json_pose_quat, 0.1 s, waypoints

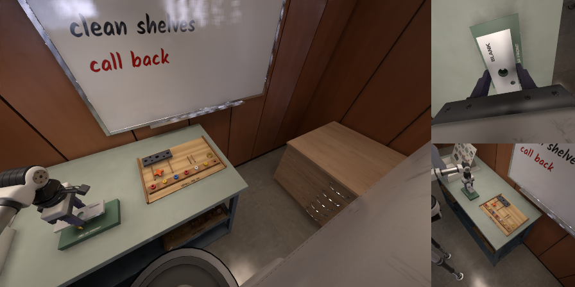R 664 293 94, 0 0 -100, -100 0 0, 53. Base. Camera 243 -40 636, 65 -35 -68, -48 -88 0
{"arm": {"position": [0.664, 0.293, 0.094], "rotation": [0.001, -0.707, 0.708, 0.000], "gripper": 0.053}, "base": [0.000, 0.000, 0.000]}

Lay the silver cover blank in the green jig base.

{"arm": {"position": [0.665, 0.293, 0.091], "gripper": 0.043}}
